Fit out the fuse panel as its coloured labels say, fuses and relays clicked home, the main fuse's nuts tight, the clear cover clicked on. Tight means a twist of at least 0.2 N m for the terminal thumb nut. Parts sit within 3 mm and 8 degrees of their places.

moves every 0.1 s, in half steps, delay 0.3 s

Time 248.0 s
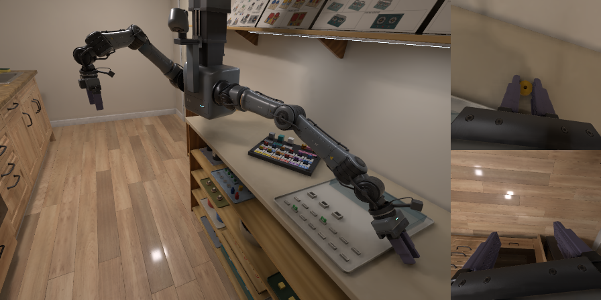C528 R353586504500600500567500426094e381515576 L639638355545565438419500441023e564572459

L500444542500476500500e471396492
L499444573500466500500
L497454604501458498500
L495462624503448500500
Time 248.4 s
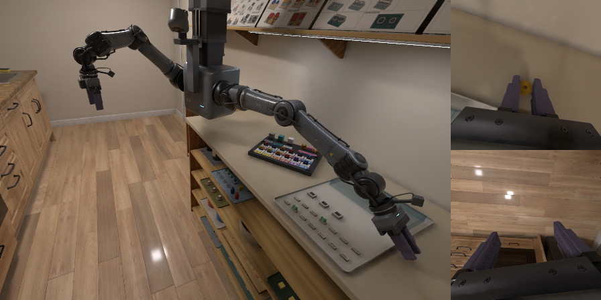C528 R353586504500600500567500426094e381515576 L638631358549564441423500436023e561558458

L495470631502440501500
L493476635502438501500e464438513
L489482640503436500500
L486484640503436500500
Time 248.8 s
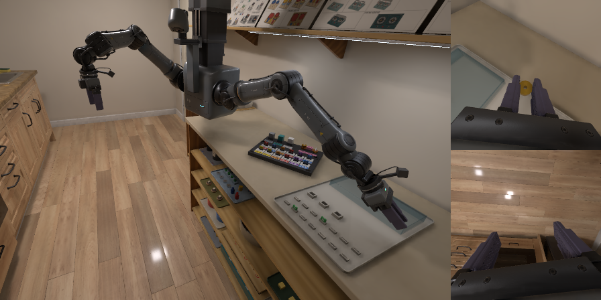C528 R353586504500600500567500426094e381515576 L638621385568564464454499411023e553535461

L486488640502436501500
L486490640502436501500
L484492640502436501500
L482494639503436500500e499488509
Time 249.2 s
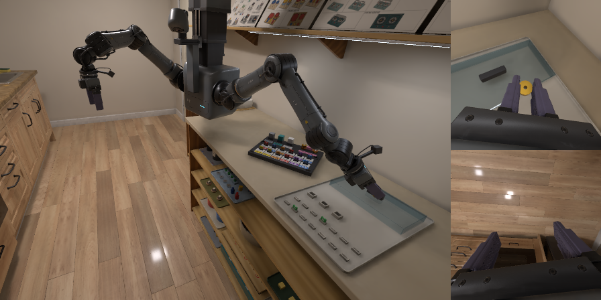C528 R353586504500600500567500426094e381515576 L636617412576564494493499400023e548525465

L479496640503436500500e503492510
L479496640502436501500e511492515
L479498637500436500500
L477502636500436500500
